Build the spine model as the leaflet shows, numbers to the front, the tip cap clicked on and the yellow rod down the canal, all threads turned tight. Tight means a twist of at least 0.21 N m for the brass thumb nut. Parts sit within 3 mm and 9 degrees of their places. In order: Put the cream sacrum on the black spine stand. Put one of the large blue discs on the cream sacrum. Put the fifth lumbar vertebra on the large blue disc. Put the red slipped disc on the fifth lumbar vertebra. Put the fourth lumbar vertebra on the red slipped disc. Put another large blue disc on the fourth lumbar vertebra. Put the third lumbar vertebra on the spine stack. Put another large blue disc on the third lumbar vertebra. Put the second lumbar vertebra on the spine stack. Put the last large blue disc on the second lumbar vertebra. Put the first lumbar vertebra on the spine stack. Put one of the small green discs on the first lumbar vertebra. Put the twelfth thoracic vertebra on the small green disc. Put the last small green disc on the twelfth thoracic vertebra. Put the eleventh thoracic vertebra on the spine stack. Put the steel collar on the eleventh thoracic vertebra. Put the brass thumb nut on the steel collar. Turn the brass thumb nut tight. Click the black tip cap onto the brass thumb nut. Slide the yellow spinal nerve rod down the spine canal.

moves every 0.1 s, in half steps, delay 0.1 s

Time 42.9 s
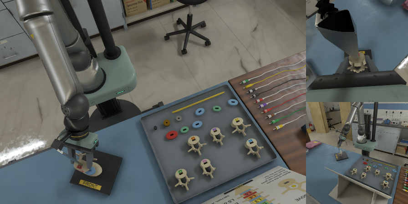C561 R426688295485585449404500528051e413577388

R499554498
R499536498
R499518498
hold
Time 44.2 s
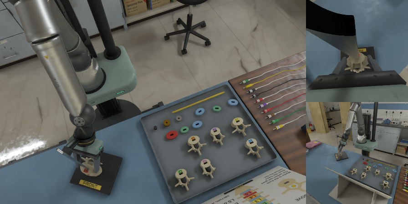C561 R427699297485585449404500528064e416578382

R521442546
R537456530506504498500
R559486501517506496500
R579510473523508494500
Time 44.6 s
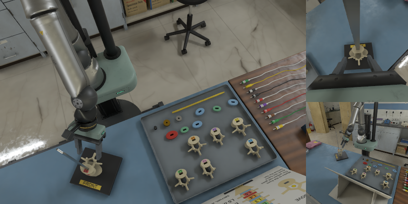C561 R433689304485586452405500530064e414577390

R588520462526510492500
R590524458525510490500
R591524460523508492500e528532406
R591524474520510491500
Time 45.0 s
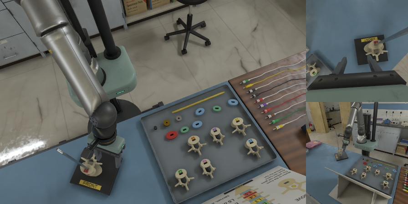C561 R453693296488595470407500536064e422582370

R589526496518514490500
R579524517511520495500
R563520530500528500500
R554518541494532502500
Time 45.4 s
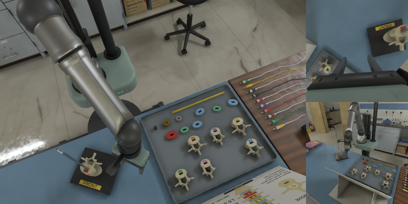C561 R471698296489598482413499549064e430588361

R554520555492534503500
R555522564493534504500
R558522567494534506500
R558524567494534506500
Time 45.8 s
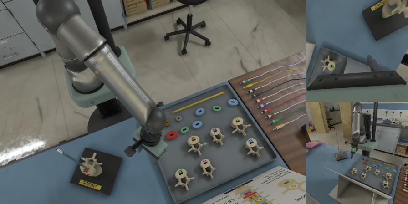C561 R484703309482596481428500570064e442590364

R558524567494534506500
R556522568494534506500
R558522567496534505500
R553520563496530505500
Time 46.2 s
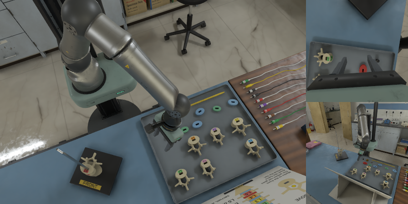C561 R497708324472595484449500586064e454595367

R542518551499524506500
R528512534499516503500e525516498
R512504514
R501500502500502500500
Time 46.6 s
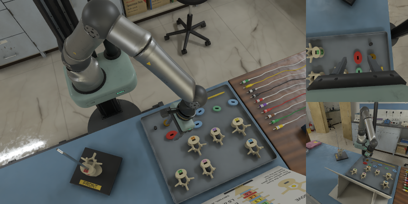C561 R505711333467593487464500593064e460598367

hold
hold
hold
R499512498495500511486
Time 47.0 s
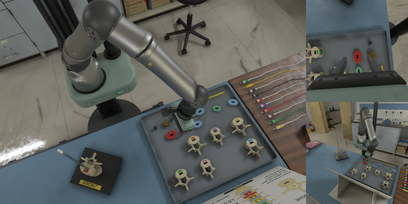C561 R505711333467593487464500593064e460598367

R496526498491498523500
R497530499489498527500
R496526498489498527500
R496526498490498524500
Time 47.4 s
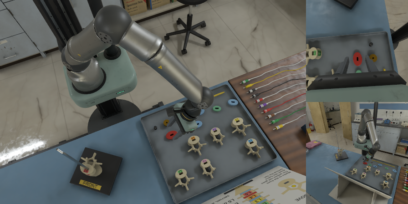C561 R504716333452586481463500593050e471606368

R494528499492500520500
R494526499494500516500
R496524498493500512500
R497516499
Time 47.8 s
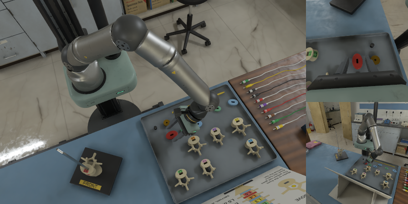C561 R503722332441577477463500593050e478614369

hold
R500500500
R500500500501500502500
R500500500
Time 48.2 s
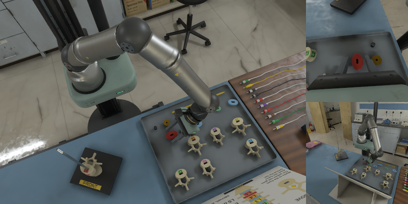C561 R503724333440576476463500593050e479615369

hold
R500498500500500500460
R500500500500500500460
R500500500500500500460
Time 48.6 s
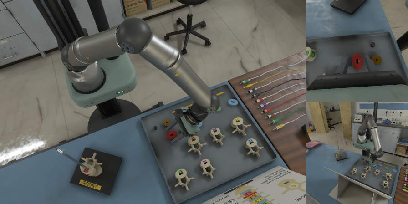C561 R503724332439576476463500593035e479615368

R500500500500500500490
R500496500500500500490
R500470500499500498490
R496440498
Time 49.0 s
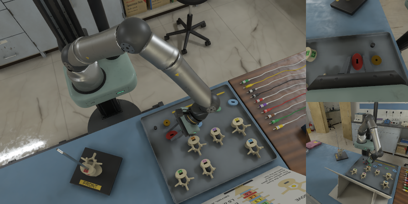C561 R503721332439576476463500593034e478613369

R484422494
R471416489
R459424486502508499500e447452500
R448436484503518498500
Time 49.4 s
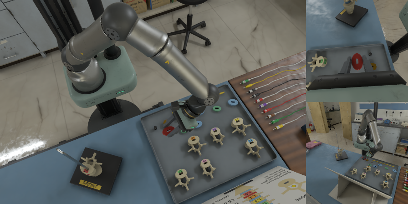C561 R497703330440576477465501594034e467602371

R438436479502520496500
R428430476502518496500
R424428474502518496500
R426430473501518497500
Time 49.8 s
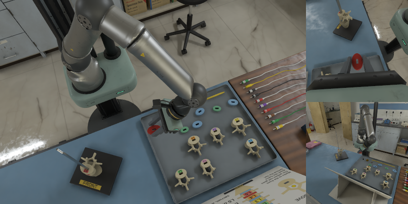C561 R481688325440579487479500598034e453592372

R427430474501516497500
R426430473501516497500
R426428473499518496500
R427428474499518496500
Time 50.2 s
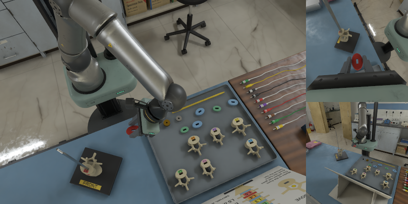C561 R465672319442581495492500600034e439584376

R426428476501516497500
R426430473501516497500
R426430473499518496500
R426428473499518496500
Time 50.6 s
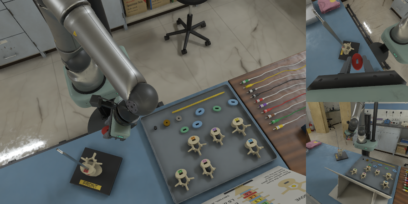C561 R448656314444583503505500600034e428580380

R426428473501518497500
R429430473501518497500
R432434474501518497500
R437438470501518502500
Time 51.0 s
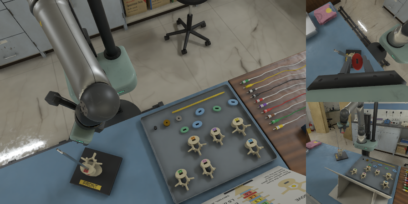C561 R432641308448585511519500598034e422579382

R451450453503516515500
R470468441505510525500
R486498447505506521500
R495520467503504512500
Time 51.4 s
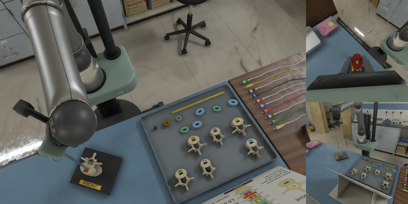C561 R424634297439577518528500596034e428583371

R497518485
hold
hold
hold
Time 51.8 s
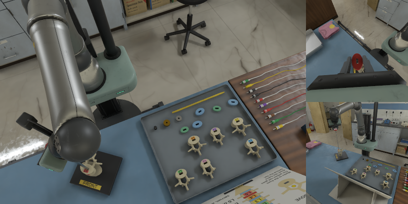C561 R424636295438576519529500596034e429584368

R503504501499498503500
R503506501501498504500
R503506501
R502508499
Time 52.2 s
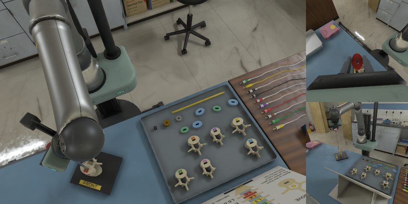C561 R424637295436574519528500596034e430584368

hold
hold
hold
R498532501
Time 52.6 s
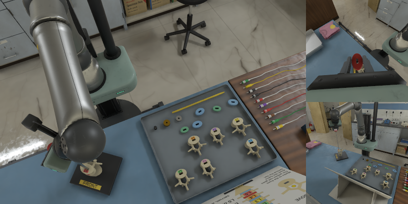C561 R424638295436575519528500596034e430584368

R498568501
R500590500
R500600500
R500604500
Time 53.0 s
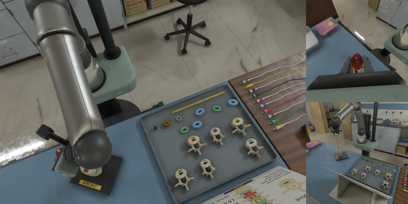C561 R424656295436574519528500596034e432586365

R500606500500500500500
R500606500
R500606500e516524463
R500600500
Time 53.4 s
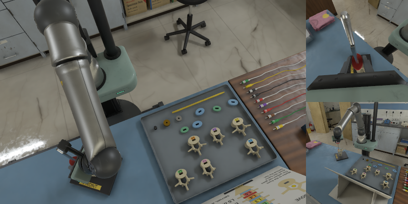C561 R424680295435574519529500596034e436591358

R500592500
R500570500
R500546500
R500522500
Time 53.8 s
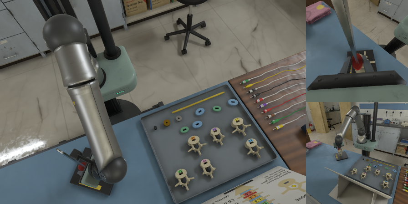C561 R424696295436574519529500596034e440596351

R500506500
R500500500
hold
R500500500500500500534
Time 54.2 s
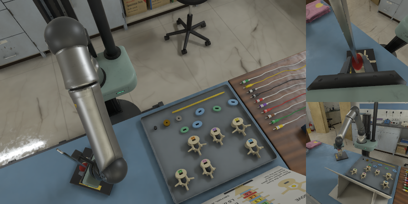C561 R424697295436574519528500596034e440596351

hold
hold
hold
R504496499
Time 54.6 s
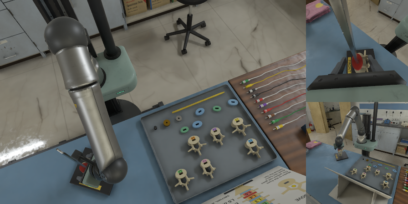C561 R424697295436574519528500596068e440596351

R524484493
R546468486500498500500
R553452481499488498500
R545442481499472496500
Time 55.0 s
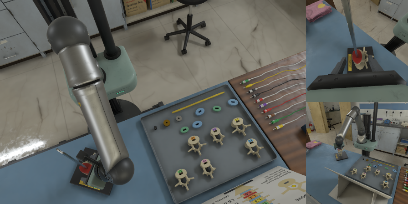C561 R432690292436575516525500597068e442596353

R528436484500444493500
R516438484499420488500
R523438492501410487500
R538446499504408488500
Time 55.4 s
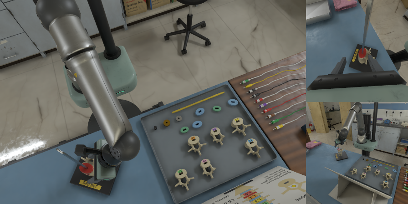C561 R438676289442580482470500595068e433585368

R544472504507408488500
R542498505508410490500
R548512506509408492500
R552518513510408493500
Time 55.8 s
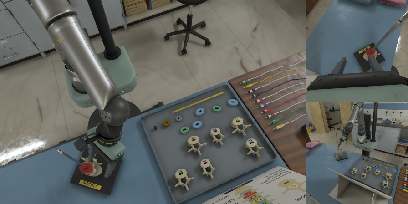C561 R448674290472585455415500552068e422579383

R561522519514410495500
R566524523513412498500
R565526524512418499500
R560524525512422499500
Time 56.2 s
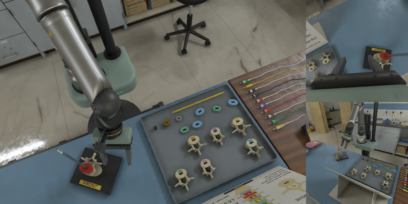C561 R462679295505589455401499488068e419578386

R560524525511422502500
R560522527511420505500
R561524529511418505500e499510455
R562526531510412508500
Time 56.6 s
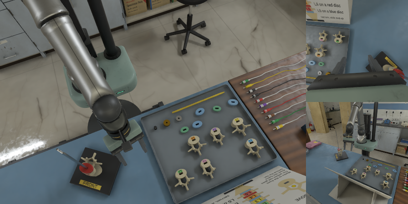C561 R476684301525593472426500433068e419579379

R562526531508408509500
R564528534507406510500
R560528532505406511500
R557528531502408513500
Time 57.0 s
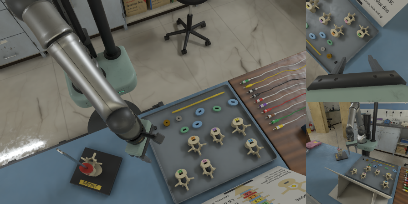C561 R490690308528596497488500401068e421584365

R557526531499408513500
R556526530498408511500
R555528528495408511500
R556528525491408508500
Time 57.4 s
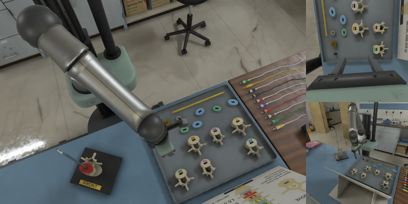C561 R502696315515598511557501418068e429592352

R556526525490410507500
R557526524490410507500
R559526523489408505500
R558526521487408502500
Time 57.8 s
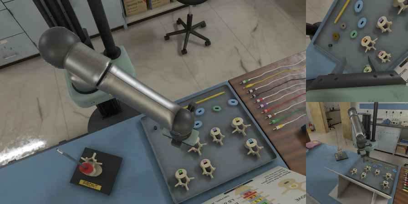C561 R515702320502600509597500475068e440601344

R555524521487412499500
R554522519489420498500
R543520514492436498500
R523510509494466499500
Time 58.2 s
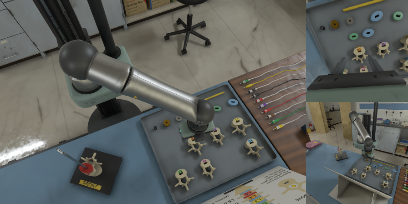C561 R527707324499600501594501535068e448608341

hold
hold
hold
R500500500500500500500
R500502500500500500496
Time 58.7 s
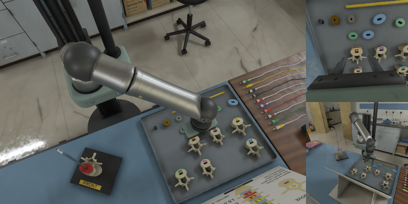C561 R527707324499600500592501539068e449608342

R500514500
R499532498
R499542498500502500500
R500544500
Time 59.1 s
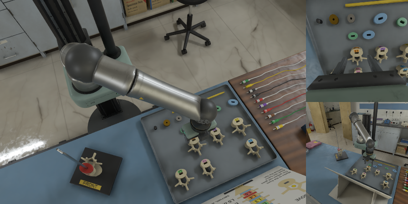C561 R527712324499600500592501538064e450611340

R500540500
R499532498
R500520500
hold
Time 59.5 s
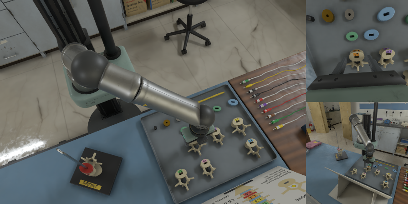C561 R527720324499600500593501538064e452614339

R500500500
hold
R500500500500502500460
R500500500500502500460
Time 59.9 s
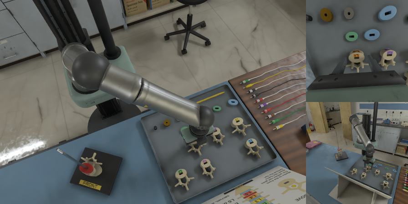C561 R527721324499600500593501537057e452614339

R500500500500500500460
R500500500502500499490
R500498500502500499490
R499478498500500500490
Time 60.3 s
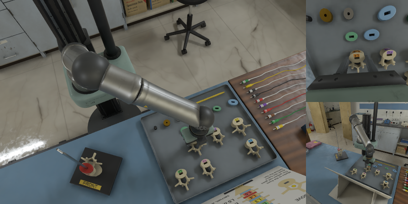C561 R527720324500600500593500537049e452614338

R497448499
R486424497
R473414492
R467428491500520500500
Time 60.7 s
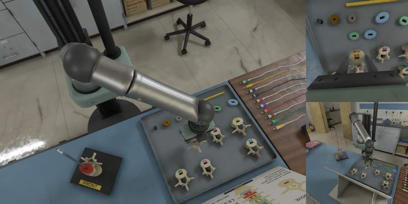C561 R524705323500600500593500537049e446606342

R467450491500548500500
R462458490500572500500
R449452486501586502500
R437442482501592502500
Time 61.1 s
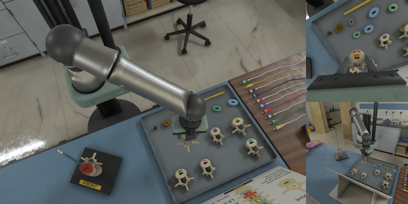C561 R515694321500600500599500487049e439597350

R429438478501592502500
R425434478498592501500
R425432478498594501500
R426432480501592502500
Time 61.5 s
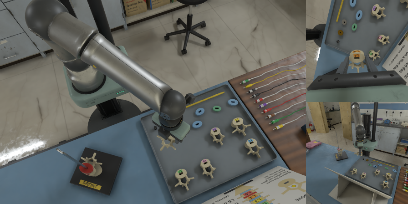C561 R499680316500600499565500424049e429586363

R427434477501592502500
R428434479501592502500
R426434480500592500500
R425434478500592500500
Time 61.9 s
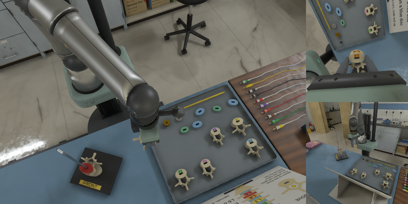C561 R484667312500600500508500400049e424582371

R427434477501594502500
R427432477501594502500
R428434479501592502500
R426434480500592500500
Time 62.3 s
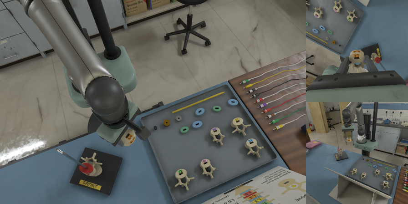C561 R465650307500600500433501426049e417578382

R425434478500592500500
R425432478501592502500
R427434477501592502500
R436446480500588500500
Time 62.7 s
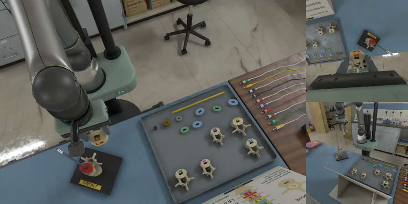C561 R449635302501600500401501488049e414577386

R448460484500578500500
R439474481501552502500
R416488475
R422510478500504500500
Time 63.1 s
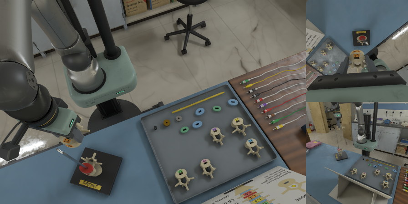C561 R433628298501600500404501528049e412577385

R449530486
R477528494
R492512498
R500502500
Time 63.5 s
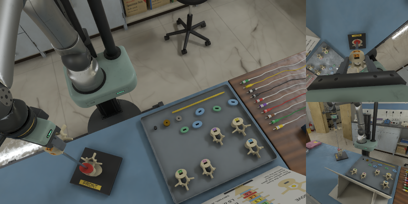C561 R426633296501600500404501528049e411577385

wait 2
R500502500
R502504499
R502506499
R500508500
